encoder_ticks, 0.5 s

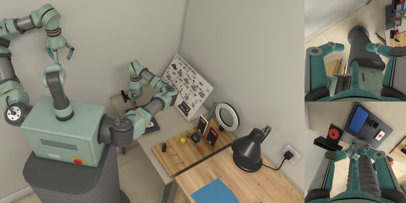R joints 77 31 -81 87 -138 111 -13, 550 -163 209, 1 0 -100, -84 -54 -1, 16, tips 0 -14 146, 14 9 146, -14 8 146. L joints 125 38 -79 107 -107 142 -22, 364 171 571, -1 0 -100, 69 -72 -1, 59, tips 0 38 139, 32 -19 139, -32 -19 139. Torso joints 492. Base. Camera -520 -392 1340, 68 7 -73, 17 -98 6
2922,2396,1125,3041,479,3310,1901,16,0,-14,146,14,9,146,-14,8,146,3465,2478,1153,3271,826,3669,1793,59,0,38,139,32,-19,139,-32,-19,139,492,0,0,2048

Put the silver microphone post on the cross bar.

2931,2358,1102,2960,499,3330,1860,1,0,-10,144,1,4,140,-3,6,141,3465,2477,1154,3271,826,3669,1793,59,0,38,140,33,-19,139,-32,-19,139,492,0,0,2048
